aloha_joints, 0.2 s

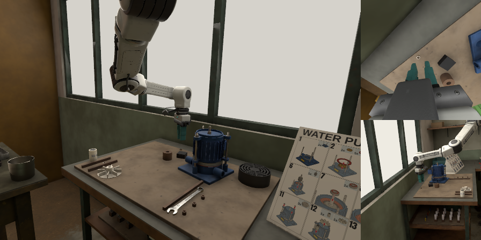R joints -86 59 88 67 -62 -80 27, 711 374 84, 1 -1 -100, -19 -98 1, 22. Torso joints 568. Base. Camera 114 -444 378, 57 80 -20, 82 -58 4
[-1.495, 1.037, 1.534, 1.175, -1.074, -1.400, 0.478, 0.23, 0.568, 0.000, 0.000, 0.000]

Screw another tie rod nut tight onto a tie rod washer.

[-1.454, 0.998, 1.503, 1.079, -1.034, -1.360, 0.354, 0.23, 0.568, 0.000, 0.000, 0.000]
